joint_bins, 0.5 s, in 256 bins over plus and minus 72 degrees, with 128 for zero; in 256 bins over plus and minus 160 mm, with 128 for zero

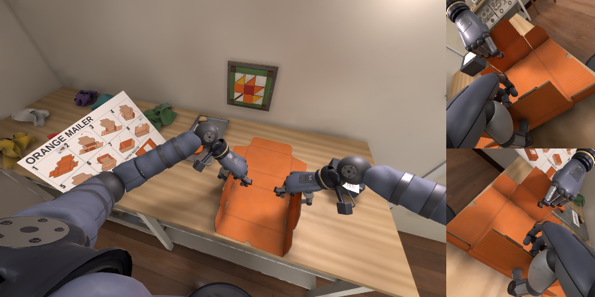R joints 77 40 -101 97 104 -45 -47, 477 -79 95, 0 -3 -100, -4 100 -3, 29, tips 16 17 106, 16 78 108, 6 44 74, -10 40 67, -21 39 59. L joints 35 37 -42 100 76 -78 -47, 470 125 95, -1 3 -100, -4 100 3, 29, tips 16 -17 107, 16 -78 107, 6 -43 75, -10 -40 66, -21 -39 59. Torso joints 771. Base. Camera 126 30 662, 63 25 -73, 37 -93 0

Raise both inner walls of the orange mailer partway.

101 148 153 115 166 118 70 78 128 127 129 128 128 128 128 128 128 128 128 128 128 128 128 110 141 149 113 164 134 87 77 128 130 128 128 128 128 128 128 128 128 128 128 128 128 128 128 128 128 128
